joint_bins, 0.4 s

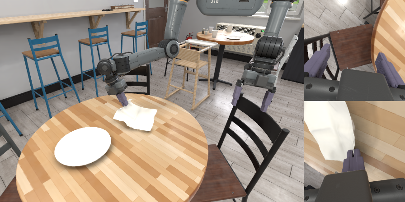R joints 17 2 46 76 21 -107 -63, 403 -465 838, 1 39 -92, -2 -92 -39, 2. L joints 11 -5 -19 101 0 -95 19, 519 70 970, 29 -12 -95, -2 -99 11, 94. Torso joints 537. Base. Camera 1142 -162 1330, -83 -18 -52, -21 98 0

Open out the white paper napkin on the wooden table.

145 140 153 83 120 140 115 0 128 128 128 128 128 128 128 255 128 128 128 128
